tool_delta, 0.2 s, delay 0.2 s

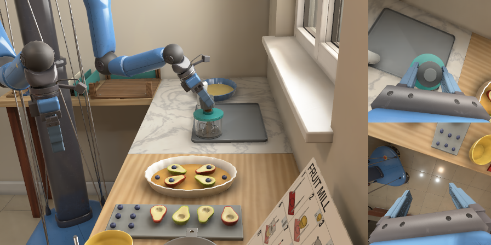R -361 438 939, 2 100 -1, 38 -2 -92, 94. L 64 523 1419, 54 84 7, 13 0 -99, 54. Base. Camera 671, -2 40 92, 100 5 0

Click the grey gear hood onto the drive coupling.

L492500514499501500490 B500500500
